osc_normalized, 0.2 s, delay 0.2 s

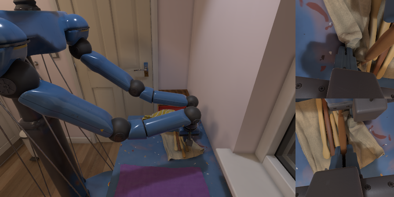R 639 27 895, 1 34 -94, 100 5 3, 10. L 676 115 835, 1 -12 -99, -100 0 -1, 2. Base. Camera 494 -612 1504, -7 87 -48, 100 6 -5

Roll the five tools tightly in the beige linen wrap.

[0.000, -0.040, 0.020, 0.000, 0.000, 0.000, 0.86, 0.000, 0.000, 0.000, 0.000, 0.000, 0.000, 0.94, 0.000, 0.000, 0.000]
